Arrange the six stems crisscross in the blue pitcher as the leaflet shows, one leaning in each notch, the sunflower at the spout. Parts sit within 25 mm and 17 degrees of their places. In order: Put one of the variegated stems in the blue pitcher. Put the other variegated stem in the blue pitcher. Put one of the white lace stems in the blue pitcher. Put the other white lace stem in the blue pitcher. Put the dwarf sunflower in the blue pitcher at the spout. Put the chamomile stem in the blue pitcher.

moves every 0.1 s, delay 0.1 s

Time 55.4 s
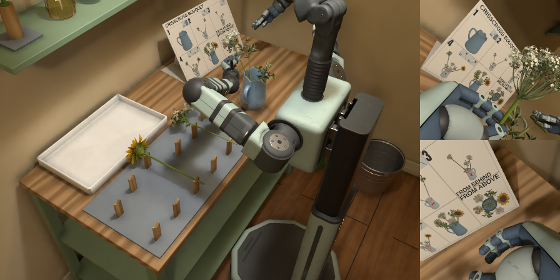C545 R557740669430541442485571568020t512523605i520556605m505555606r491534556e613697610 L534739602562489578569461440002t513469605i520453606m506455606r492466553e495700495

L506517494502499498500
L505514494
L505511495501499499500
L504510496501499499500
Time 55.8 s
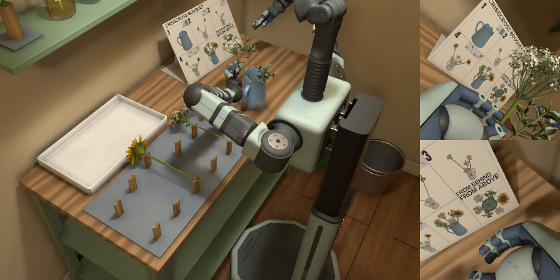C545 R557740669430541442485571568020t512523605i520556605m505555606r491534556e613697610 L537746601560486579569460440002t513469605i520453606m506455606r492466553e495707497

L504509496
hold
L501501498
hold
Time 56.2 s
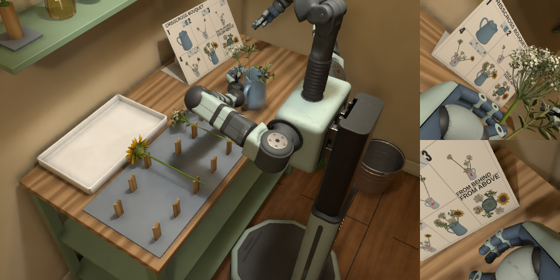C545 R557740669430541442485571568020t512523605i520556605m505555606r491534556e613697610 L538750600559485579569460440002t513469605i520453606m506455606r492466553e496710499

hold
Lt500498500
Lt500499500m500501500
Lt500501500i500499500m500499500
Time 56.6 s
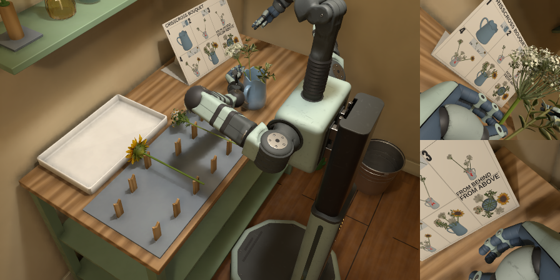C545 R557740669430541442485571568020t512523605i520556605m505555606r491534556e613697610 L538750600559485579569460440003t512469605i520453606m506455606r492466553e496710499

hold
Lt500501500i500498500m500499500
Lt500501500i500498500m500498500
Lt500503500i500496500m500497500
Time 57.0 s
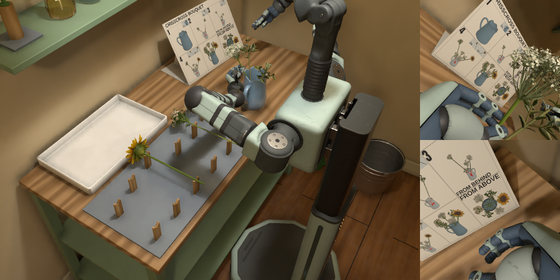C545 R557740669430541442485571568020t512523605i520556605m505555606r491534556e613697610 L538750600559485579569460440005t512470605i520452606m506453606r492466553e496710499

Lt500506500i500494500m500492500r500500501
Lt500506499i500494500m500492499
hold
Lr500500501
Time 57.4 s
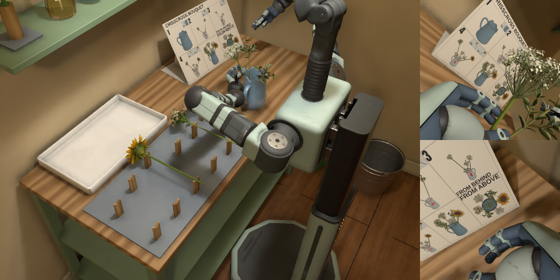C545 R557740669430541442485571568020t512523605i520556605m505555606r491534556e613697610 L538750600559485579569460440017t512475605i520446606m506446606r492466554e496710499

Lt500501500
hold
hold
R491496490500500496500 L494501492
R480494481499500493500 L486504485
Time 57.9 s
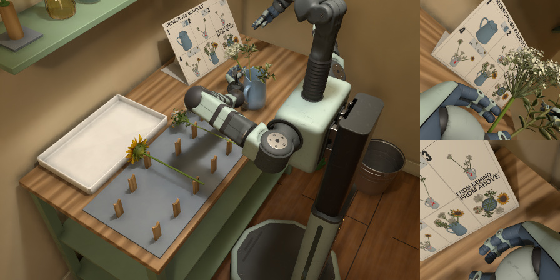C545 R557740669430541442485571568020t512523605i520556605m505555606r491534556e613697610 L538750600559485579569460440020t512477604i520445606m506444605r492466555e496710499

R467491470499499490500 L476505476497499498500
R461491464499497489500 L471505469493498497500
R458490461500496488500 L467501464489496495500
R457492460499497488500 L465499461485495494500
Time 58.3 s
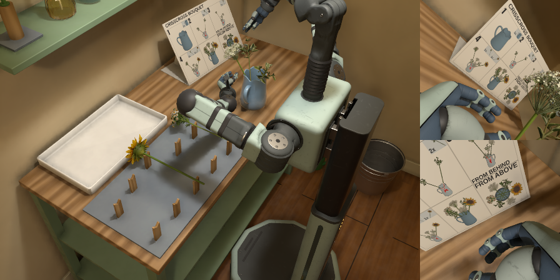C545 R543738658438550439494574567020t512523605i520556605m505555606r491534556e609691608 L528753590557489581569454444020t512477604i520445606m506444605r492466555e490708491

R458492460499498489500e467488492 L466495461483495494500
R459494460500498490500 L467493461482496494500
R459494459500499490500 L467492462482496493500
R459495458500500490500 L467492461482495493500
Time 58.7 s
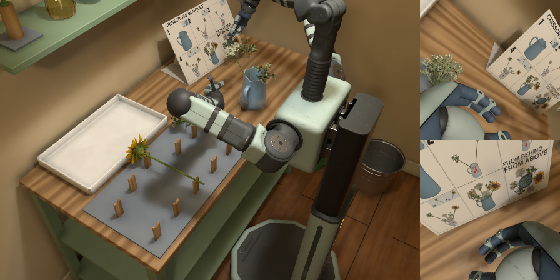C545 R526735642448558437503575567020t512523605i520556605m505555606r491534556e597684604 L513751574552504586568437462020t512477604i520445606m506444605r492466555e485693474

R459496456500500491500 L467491461482495493500
R461497456500501491500 L468491462482495493500
R463499455501502491500 L467491462482495492500
R465501454501503491500 L467491463483495492500
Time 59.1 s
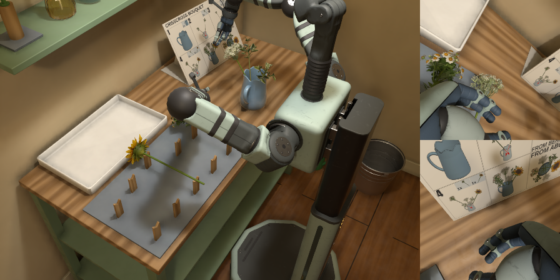C545 R509734624456565438515573566020t512523605i520556605m505555606r491534556e582680597 L499749558547521586562423485020t512477604i520445606m506444605r492466555e488679458

R468505452501504491500 L467491463484495492500
R471509451501504491500 L467491463484495492500
R478514449502505491500e473497475 L467491462483495491500
R484518449502505492500e480498479 L467491463483495491500
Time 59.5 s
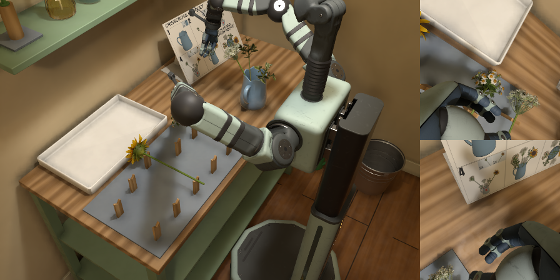C545 R495737604462571441528569566020t512523605i520556605m505555606r491534556e568679587 L484746543543536583553415509020t512477604i520445606m506444605r492466555e492673446

R495523451501505493500 L467491463484495491500
R504530453501505494500 L467491463484495492500
R514535460501505496500 L467491464484495492500
R522538465500504497500 L469490466485495492500
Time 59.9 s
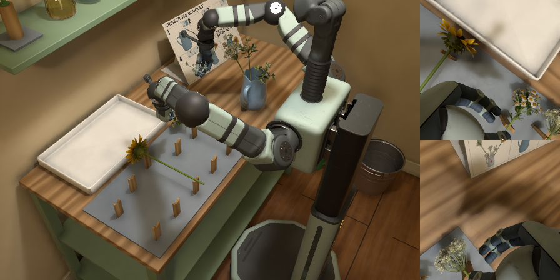C545 R493749584465577446539564566020t512523605i520556605m505555606r491534556e563679583 L469743527543549576540414533020t512477604i520445606m506444605r492466555e495670442

R528539471 L476492473488497494500
R529538476 L484494481492498496500
R523532481 L492497490495499498500
R515524487 L498499496
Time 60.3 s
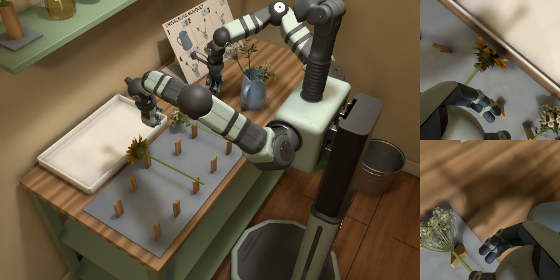C545 R504765573465577447543564564020t512523605i520556605m505555606r491534556e568684591 L460740517544557570531418547020t512477604i520445606m506444605r492466555e497668446

R508514493
hold
L501499500
R502499500
R501500499500501501500
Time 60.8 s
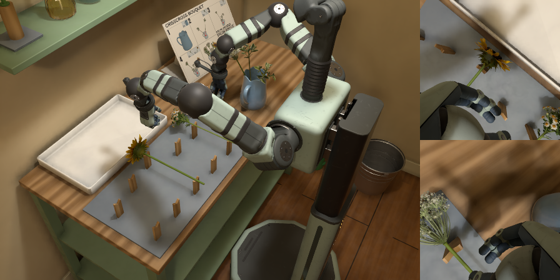C545 R506770570465577447542564564020t512523605i520556605m505555606r491534556e568687594 L459740516544557569531418548020t512477604i520445606m506444605r492466555e497667447

R498505497
R495510495
R494512494
R494511493
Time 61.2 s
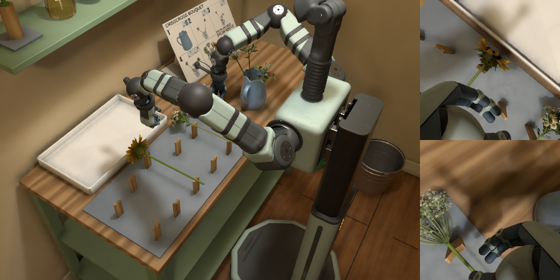C545 R505772569464577447543564564020t512523605i520556605m505555606r491534556e567689593 L459740516544557569531418548020t512477604i520445606m506444605r492466555e497667447

R496509494
R498507495
R500504496
R501501498499499501500
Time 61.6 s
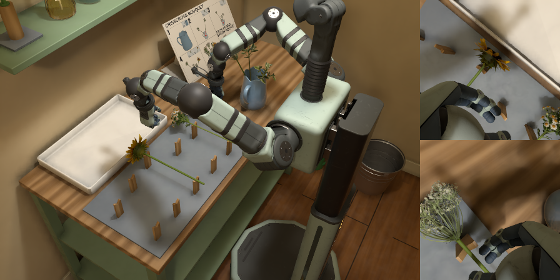C545 R503776567464577447543564564020t512523605i520556605m505555606r491534556e564691592 L459740516544557569531418548020t512477604i520445606m506444605r492466555e497667447

hold
R501499500500500500500t500502500m500498500
Rt500506500i500496501m500494500
hold
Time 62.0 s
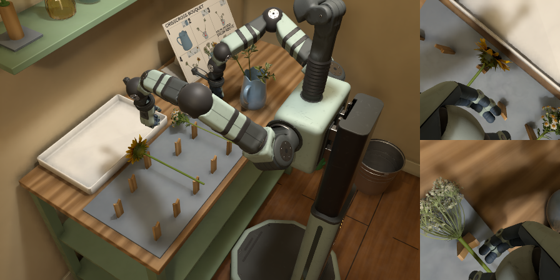C545 R503777566464576446542565564020t512523605i520556605m505555606r491534556e564691592 L459740516544557569531418548020t512477604i520445606m506444605r492466555e497667447

Rt500506500i500495500m500494500
Rt500505500i500494500m500494500
Rt500505500i500493500m500494500
Rt500505500i500494500m500494500
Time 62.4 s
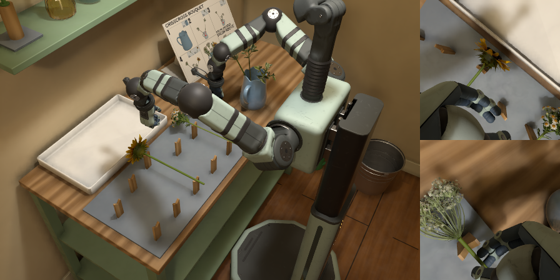C545 R503777566464576446542564564007t513530605i520551606m505548606r491534556e564691592 L459740516544557569531418548020t512477604i520445606m506444605r492466555e497667447

Rt500501499i499494499m500498499
Rt500503499i499499499m500498498r500500499
hold
hold
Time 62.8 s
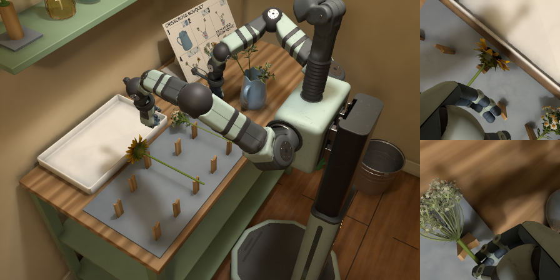C545 R503777566464576446542564564002t512530605i520545606m506545606r491534555e564691592 L459740516544557569531418548020t512477604i520445606m506444605r492466555e497667447

Rr500500499
hold
hold
hold
R501500501
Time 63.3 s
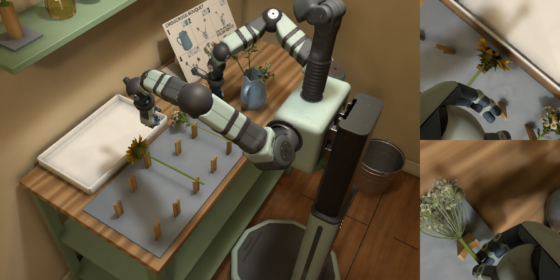C545 R503777566464576446542564564002t512531605i520546605m506545605r491534554e564691592 L459740516544557569531418548020t512477604i520445606m506444605r492466555e497667447

hold
hold
hold
R502491500
R501481500500500501500
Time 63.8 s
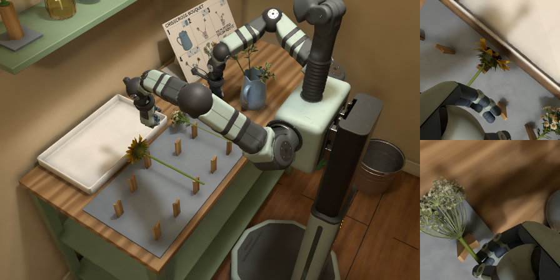C545 R503777567464576446542564564002t512531605i520546605m506545605r491534554e564692592 L459740516544557569531418548020t512477604i520445606m506444605r492466555e497667447

R500468499500497504500
R500459499500495508500
R498451499500492512500
R496448499501490515500
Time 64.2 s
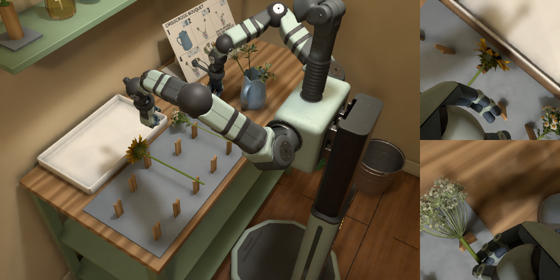C545 R502765566462574445536567565002t512531605i520546605m506545605r491534554e569685592 L459740516544557569531418548020t512477604i520445606m506444605r492466555e497667447

R495447499500490516500
R494448500500490517500e527489508
R495450502500490517500e526493508
R496451504500490517500e526495507
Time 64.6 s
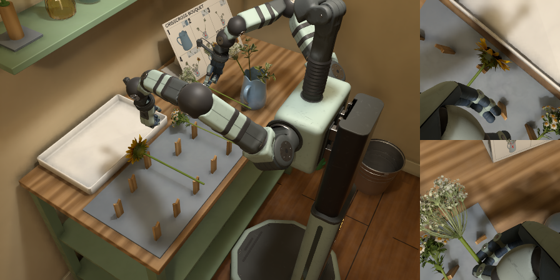C545 R500743566454565439511572569002t512531605i520546605m506545605r491534554e581678595 L459740516544557569531418548020t512477604i520445606m506444605r492466555e497667447

R497452505500490517500e526497507
R499452507500490517500
R502453510500490517500
R504456512500491516500
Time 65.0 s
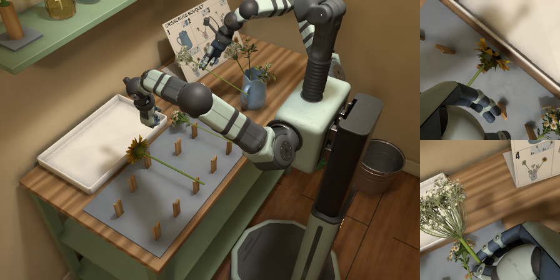C545 R498722568449553433483571569002t512531605i520546605m506545605r491534554e592676598 L459740516544557569531418548020t512477604i520445606m506444605r492466555e497667447

R506459514500492516500
R508463514500493515500
R508473512500494512500
R507482508500496508500
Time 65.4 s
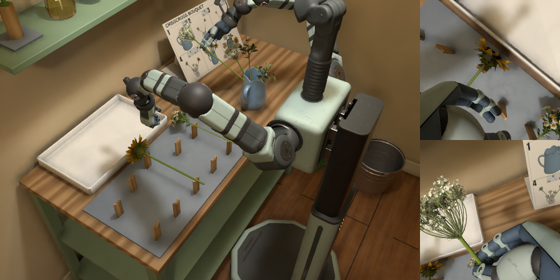C545 R500705573447542426459564565002t512531605i520546605m506545605r491534554e603678601 L459740516544557569531418548020t512477604i520445606m506444605r492466555e497667447

R504491503
hold
R500500498500500500500
hold
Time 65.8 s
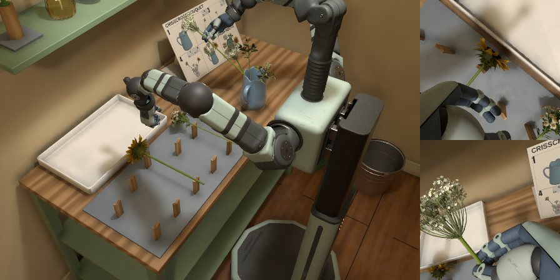C545 R502700576447538424453561564002t512531605i520546605m506545605r491534554e607679602 L459740517544557569531418548020t512477604i520445606m506444605r492466555e497667447

R502500500500500501500
R509499503501498504500
R516500505501496507500
R525500508502493512500
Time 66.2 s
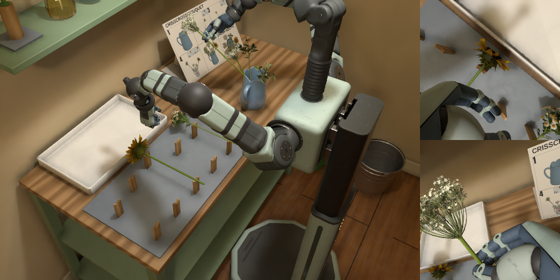C545 R502700576447537424451559564002t512531605i520546605m506545605r491534554e609680603 L459740516544557569531418548020t512477604i520445606m506444605r492466555e497667447

R531500510503491515500
R534500511504490516500
R535501510504490517500
R536502509504491517500
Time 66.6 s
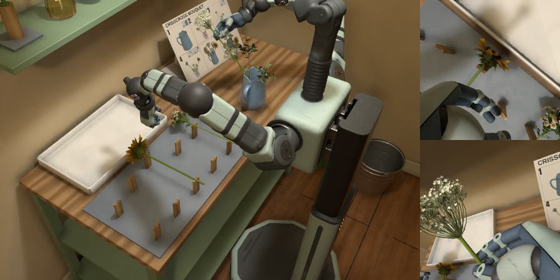C545 R514700580449530419433545559002t512531605i520546605m506545605r491534554e623692607 L459740517544557569531418548020t512477604i520445606m506444605r492466555e497667447

R537503510504491517500
R539502510504491517500
R541503510504491517500
R543502510503491517500
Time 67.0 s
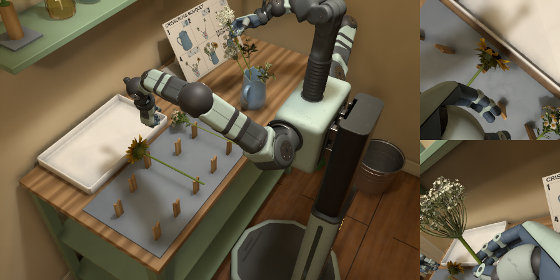C545 R529701585453523415418524552002t512531605i520546605m506545605r491534554e639710606 L459740517544557569531418548020t512477604i520445606m506444605r492466555e497667447

R544502510503491518500
R544501509502490517500
R544500509502490517500
R543500509501490517500
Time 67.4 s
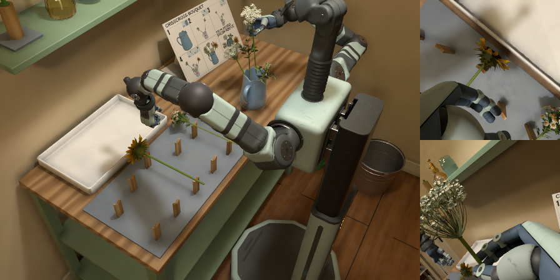C545 R547702589459516410409499541002t512531605i520546605m506545605r491534554e651727599 L459740517544557569531418548020t512477604i520445606m506444605r492466555e497667447

R542501508501489517500
R539502507501488516500
R536503506501489515500
R528508504501491513500
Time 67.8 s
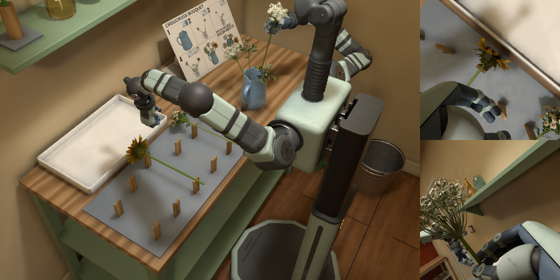C545 R565703593471509405407476527002t513531605i520546605m506545605r491534554e656736592 L459740517544557569531418548020t512477604i520445606m506444605r492466555e497667447

R519514502502493511500
R510521499502496507500
R504528497502498503500
R501531497503500501500
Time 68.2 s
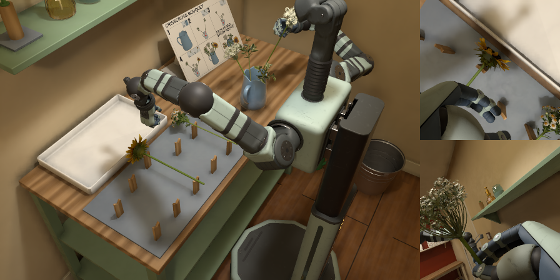C545 R574709595479507403410461517002t513531605i520546605m506545605r491534554e658740589 L459740517544557569531418548020t512477604i520445606m506444605r492466555e497667447

R500530498504501502500
R499529498505501503500
R498528498505501504500
R497527499504500505500
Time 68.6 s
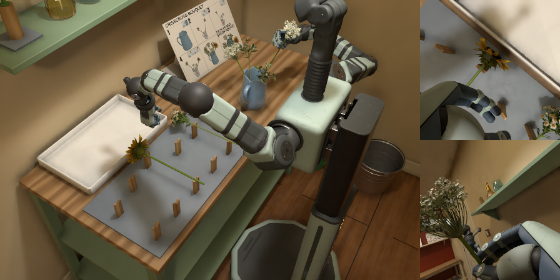C545 R574722594478511403411457516002t513531605i520546605m506545605r491534554e661739587 L459740517544557569531418548020t512477604i520445606m506444605r492466555e497667447

R496525500503500505500
R495524502502500504500
R494523503501500502500
R493522503500499502500
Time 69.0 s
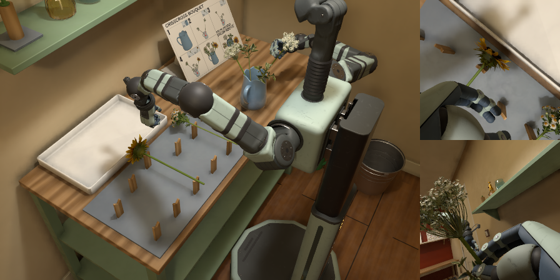C545 R572733595477513404414451514002t513531605i520546605m506545605r491534554e660737589 L459740517544557569531418548020t512477604i520445606m506444605r492466555e497667447

R493521503499499502500
R494520503499499502500
R494519503499499501500
R495516502499499501500
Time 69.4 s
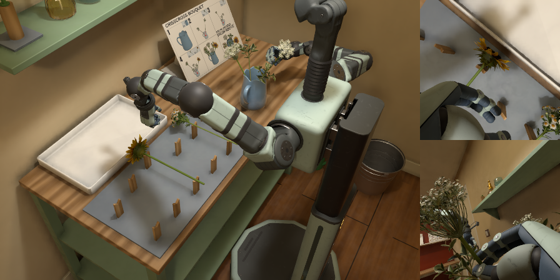C545 R570742597478512403415448513002t513531605i520546605m506545605r491534554e656738592 L459740517544557569531418548020t512477604i520445606m506444605r492466555e497667447

R496512502
R497510501499500501500
R497509501
R498505500
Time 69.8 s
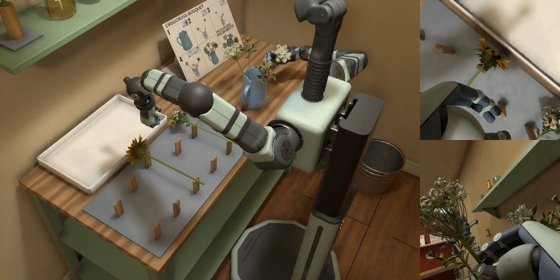C545 R568748598478510403416447513002t513531605i520546605m506545605r491534554e652739595 L459740517544557569531418548020t512477604i520445606m506444605r492466555e497667447

hold
R501500498
hold
R501499498t500502499m500499500
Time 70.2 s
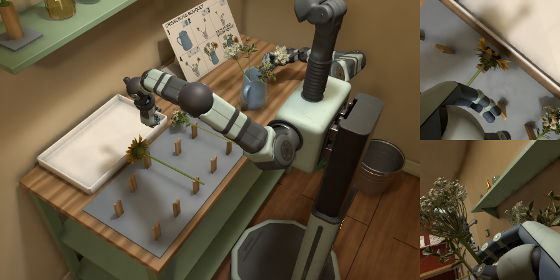C545 R567750599478509403416447514002t513531605i520546605m506545605r491534554e652740595 L459740517544557569531418548020t512477604i520445606m506444605r492466555e497667447

Rt500501500i500499500
Rt500499500i500501500m500501500
hold
Rt500499500i500502500m500501500
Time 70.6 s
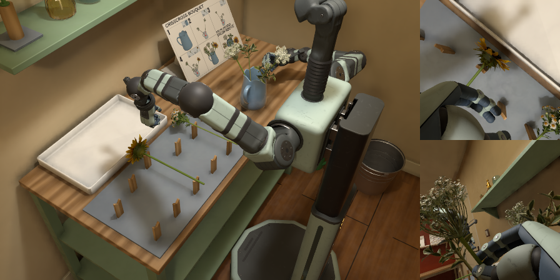C545 R567750599478509403416447514003t512531605i520547606m506546606r491534554e652740595 L459740517544557569531418548020t512477604i520445606m506444605r492466555e497667447

Rt500499500i500502500m500502500
Rt500497500i500504500m500503500
Rt500494500i500506500m500507500r500500501
Rt500494500i500506500m500508500
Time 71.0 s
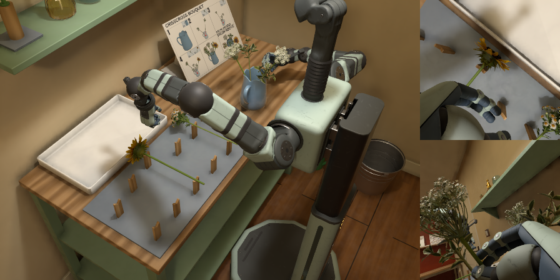C545 R567750599478509403416447514007t512529605i520549605m506548605r491534554e652740595 L459740517544557569531418548020t512477604i520445606m506444605r492466555e497667447

hold
hold
hold
hold
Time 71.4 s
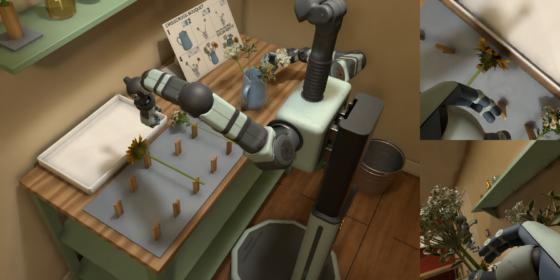C545 R567750599478509403416447514019t512524605i520555605m506555605r491534555e652740595 L459740517544557569531418548020t512477604i520445606m506444605r492466555e497667447

Rm499500500r500500501
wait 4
R500499497
hold
hold
hold
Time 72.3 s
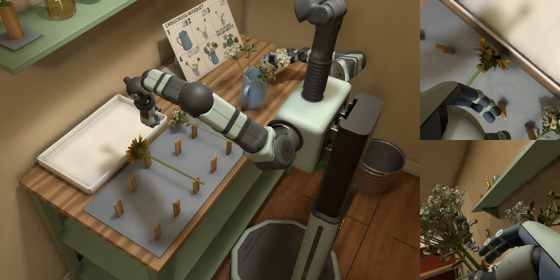C545 R567750598478509403416447514020t512523605i520555605m505556605r491534556e652740595 L459740517544557569531418548020t512477604i520445606m506444605r492466555e497667447

R503498508
R505496519499500500500
R508493529498501497500
R511489533498503493500
